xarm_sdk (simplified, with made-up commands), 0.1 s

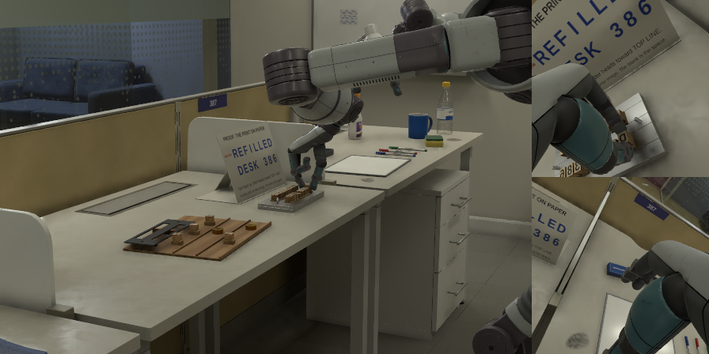R 648 -249 287, 0 0 -100, 100 0 0, 119, tips 21 -14 152, 30 130 154, 6 130 155. L 695 55 45, -8 9 -99, -97 -24 5, 3, tips 22 -41 153, 24 -74 155, 9 -56 79. Base. Camera -602 2032 555, 58 -79 -20, -81 -59 0
right.set_servo_cartesian([647.6, -249.2, 287.4, -180.0, -0.1, 90.0])
right.set_gripper_position(850)
right.move_thumb(21.3, -13.6, 151.9)
right.move_index(30.0, 129.6, 153.6)
right.move_middle(5.7, 130.3, 154.5)
left.set_servo_cartesian([694.8, 55.4, 44.5, 177.0, 6.3, -76.6])
left.set_gripper_position(25)
left.move_thumb(22.2, -40.7, 153.0)
left.move_index(24.5, -73.6, 154.5)
left.move_middle(9.0, -55.6, 78.8)
base.move(0.0, 0.0, 0.0)

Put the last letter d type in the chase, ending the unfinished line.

right.set_servo_cartesian([647.4, -248.5, 287.7, -180.0, 0.0, 89.9])
right.move_index(30.0, 129.5, 153.6)
left.set_servo_cartesian([693.0, 58.0, 41.9, 178.6, 1.6, -76.6])
left.set_gripper_position(0)
left.move_thumb(24.4, -53.1, 149.7)
left.move_index(26.3, -61.0, 150.5)
left.move_middle(9.0, -55.6, 78.7)
base.move(0.0, 0.1, 0.0)
